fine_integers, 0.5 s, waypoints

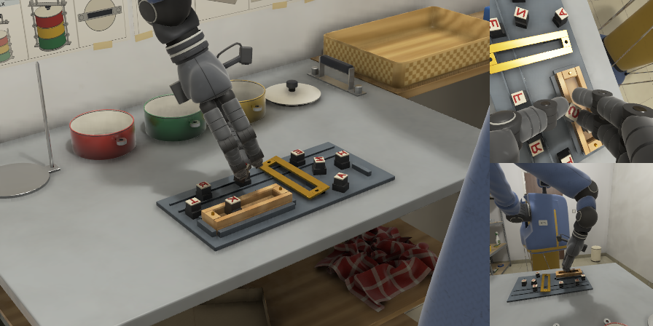R 569 -32 906, -43 -14 -89, -76 59 27, 5, tips 0 -15 176, 15 10 176, -15 16 178. Camera -166 803 1465, 59 -67 -45, -76 -65 -2
56895,-3214,90600,12380,-23767,-1000,515,0,-1468,17596,1517,993,17590,-1517,1603,17806

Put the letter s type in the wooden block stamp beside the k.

56220,1918,90675,18716,-18240,1653,0,0,-930,17399,1517,982,17594,-1517,850,17582
